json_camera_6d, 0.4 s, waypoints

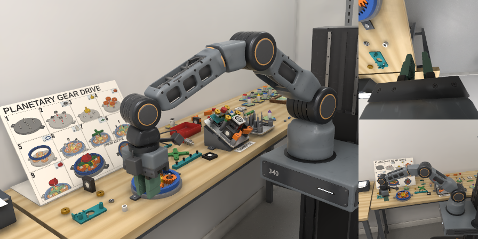R -72 161 797, 6 95 30, 80 13 -58, 20. Base. Camera 482, -7 -95 -29
{"arm": {"position": [-0.072, 0.161, 0.797], "rotation": [0.590, -0.280, 0.757, 0.805, 0.129, -0.580], "gripper": 0.020}, "base": [0.000, 0.000, 0.000]}

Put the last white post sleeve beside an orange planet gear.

{"arm": {"position": [-0.099, 0.155, 0.823], "rotation": [0.590, -0.279, 0.758, 0.805, 0.129, -0.580], "gripper": 0.020}, "base": [0.000, 0.000, -0.001]}
